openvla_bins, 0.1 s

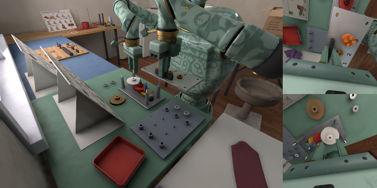R -41 -130 721, 1 81 59, -49 -51 71, 39. L 82 -78 522, 1 81 59, 75 -40 53, 12. Base. Camera 461, -1 -80 -59

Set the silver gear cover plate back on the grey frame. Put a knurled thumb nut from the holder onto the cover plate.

126 126 130 128 128 128 90 128 128 128 128 128 128 0 128 128 128
